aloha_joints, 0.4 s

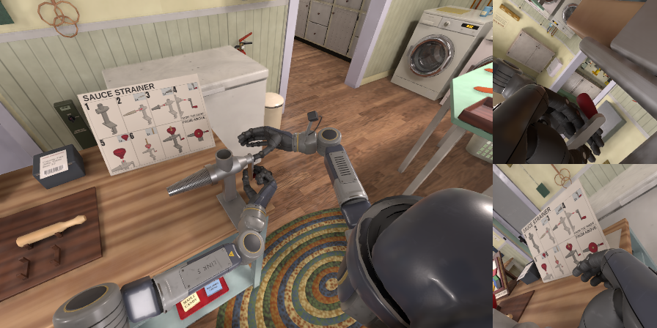R joints 66 41 -44 65 106 -75 2, 541 -309 150, 8 98 -21, 100 -8 0, 80, tips 15 -1 124, 21 94 126, 4 94 125, -12 95 122, -28 96 107. L joints -24 48 -82 60 -58 -46 10, 485 -286 98, 98 -11 15, 9 99 14, 21, tips 15 -29 124, 23 -65 126, 6 -64 125, -10 -40 63, -22 -40 56. Torso joints 558. Base. Camera 94 -36 602, 61 -36 -71, -51 -86 0
[-0.422, 0.836, -1.426, 1.048, -1.005, -0.799, 0.177, 0.22, 0.015, -0.029, 0.124, 0.023, -0.065, 0.126, 0.006, -0.064, 0.125, -0.010, -0.040, 0.063, -0.022, -0.040, 0.056, 1.145, 0.718, -0.771, 1.136, 1.849, -1.313, 0.038, 0.83, 0.015, -0.001, 0.124, 0.021, 0.094, 0.126, 0.004, 0.094, 0.125, -0.012, 0.095, 0.122, -0.028, 0.096, 0.107, 0.558, 0.000, 0.000, 0.000]

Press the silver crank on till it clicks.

[-0.427, 0.803, -1.366, 1.241, -0.732, -0.941, -0.042, 0.41, 0.015, -0.017, 0.124, 0.023, -0.077, 0.126, 0.006, -0.076, 0.125, -0.010, -0.040, 0.065, -0.021, -0.040, 0.058, 1.147, 0.713, -0.774, 1.146, 1.845, -1.307, 0.043, 0.82, 0.016, 0.001, 0.125, 0.021, 0.094, 0.126, 0.004, 0.094, 0.125, -0.012, 0.095, 0.122, -0.028, 0.096, 0.106, 0.558, 0.000, 0.000, 0.000]
